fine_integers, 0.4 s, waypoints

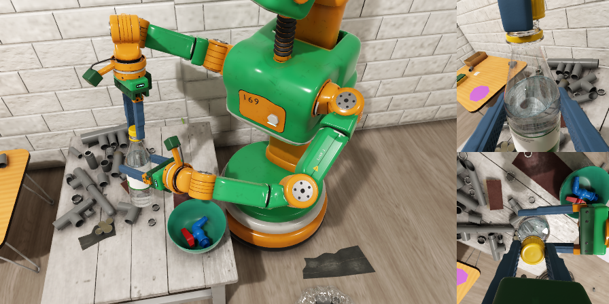R 373 -189 286, 21 6 -98, 23 97 11, 30. L 397 -195 188, 2 -95 -33, -97 6 -22, 59. Camera 702 313 839, -54 -39 -75, -59 81 0
37254,-18920,28612,3616,29130,1279,3044,39670,-19495,18785,13179,-16379,11849,5889

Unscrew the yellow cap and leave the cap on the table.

37155,-18994,28841,3614,29140,1301,0,39630,-19484,18845,13176,-16388,11852,4907
